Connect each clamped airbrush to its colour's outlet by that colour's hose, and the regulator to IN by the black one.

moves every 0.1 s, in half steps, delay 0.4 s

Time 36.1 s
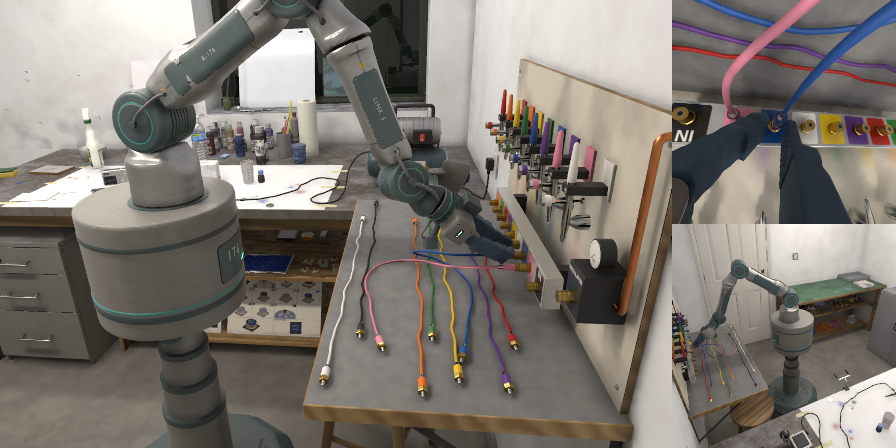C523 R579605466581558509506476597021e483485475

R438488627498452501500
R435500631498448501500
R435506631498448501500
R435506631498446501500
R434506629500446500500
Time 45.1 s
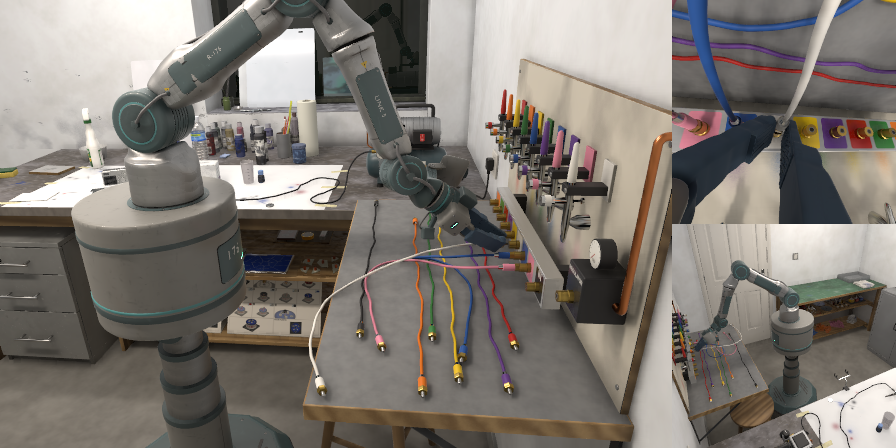C523 R581608478580560507509475596012e485485483

R521494498
R525494498
R529494497
R532494498
R529494497
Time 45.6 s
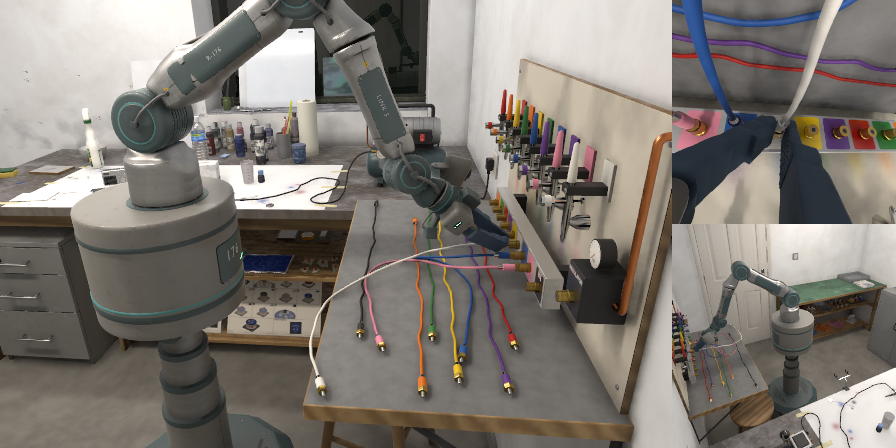C523 R582608478579561507510476597011e486486483

hold
hold
R519494500
R510494501498500494505
R501494502
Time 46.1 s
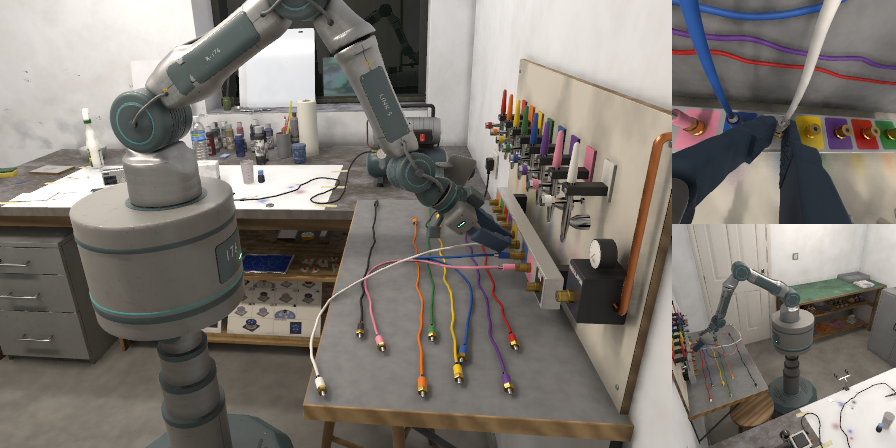C523 R583608477578562507510476596011e486486483

R495494503
R494494502
hold
hold
hold
hold
